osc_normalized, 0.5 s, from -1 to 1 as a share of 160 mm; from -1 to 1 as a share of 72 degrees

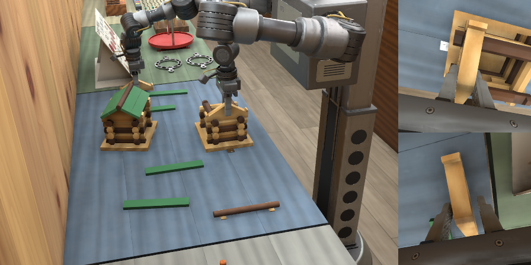R 639 -486 31, 0 0 -100, 0 -100 0, 40. L 363 61 131, 1 0 -100, 0 -100 0, 21. Base. Camera 699 1429 838, -15 -86 -49, -98 19 -4

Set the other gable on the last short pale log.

[-0.001, -0.001, 0.009, 0.000, 0.000, 0.000, 1.00, 0.001, 0.003, 0.006, 0.003, 0.000, 0.000, 0.05, 0.000, 0.000, 0.000]
